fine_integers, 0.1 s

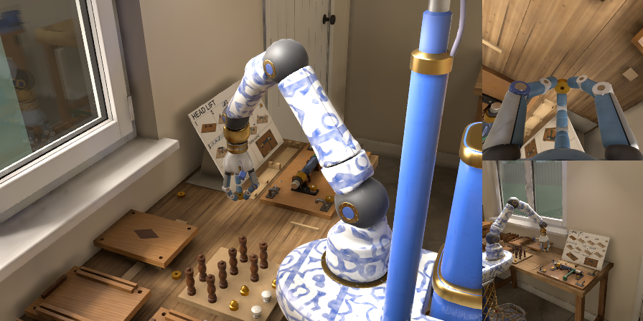R 465 -196 102, 0 0 -100, 100 10 0, 19, tips 0 -18 146, 14 9 146, -16 8 146. Base. Camera -152 901 893, 43 -77 -47, -89 -46 -5
46466,-19585,10201,21094,23256,55,1937,0,-1822,14567,1423,879,14568,-1640,766,14556,0,0,0

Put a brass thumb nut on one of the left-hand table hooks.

45662,-25663,10177,20760,23498,-64,476,0,-836,14107,26,76,13768,-38,-30,13756,-9,-14,-2
